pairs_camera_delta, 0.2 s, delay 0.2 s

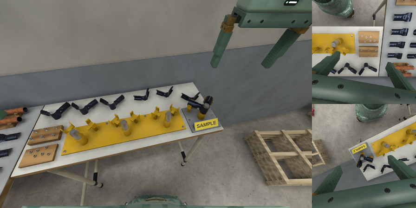R 194 -96 268, -1 65 76, -100 -1 -1, 110. L -454 25 299, 0 64 77, -100 0 0, 110. Base. Head 0 50. Camera 516, 0 -64 -77

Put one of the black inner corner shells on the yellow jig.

R: position x=+44 y=-7 z=+5 rotation rx=+0.1 ry=+0.3 rz=-0.3 | L: position x=+0 y=+0 z=+0 rotation rx=+0.0 ry=-0.1 rz=+0.0
